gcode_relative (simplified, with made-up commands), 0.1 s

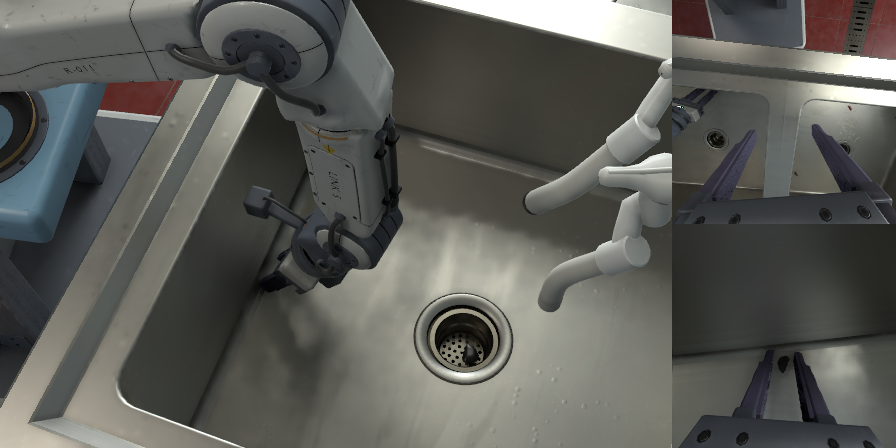R 526 -153 561, -45 18 -88, 38 93 0, 28. L 597 119 847, 0 0 -100, 0 100 0, 80. Camera 723 -608 1531, -13 47 -87, 98 17 -5

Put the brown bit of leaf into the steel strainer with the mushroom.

T1 G91 G1 X0.0 Y0.0 Z0.0 A-0.1 B-0.2 C-0.3 S27.9
